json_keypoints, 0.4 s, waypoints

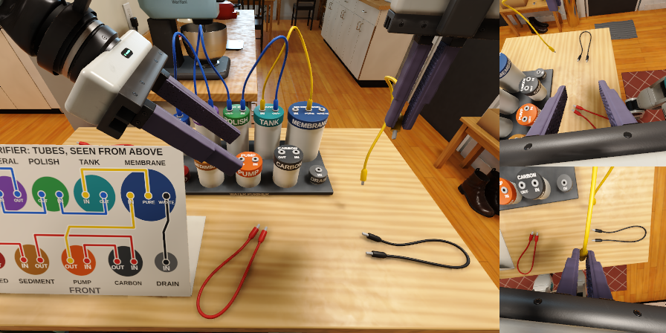R 470 -235 316, -4 1 -100, -29 -96 0, 13. L 400 28 313, 5 -72 -70, -100 -8 0, 56. Base. Head 0 43. Camera 153 0 509, 73 0 -68, 0 -100 0
{"right": {"points": [475.7, -236.9, 435.6, 475.0, -219.7, 315.7, 465.7, -250.9, 315.7]}, "left": {"points": [393.3, 113.9, 396.3, 361.8, 25.1, 312.8, 438.1, 30.9, 312.8]}, "base": [0.0, 0.0, 0.000], "head": [0.001, 0.751]}

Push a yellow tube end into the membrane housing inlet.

{"right": {"points": [420.8, -200.9, 469.9, 436.2, -189.3, 351.1, 437.8, -209.2, 351.0]}, "left": {"points": [393.5, 113.8, 396.5, 362.1, 24.9, 312.9, 438.3, 30.8, 313.0]}}
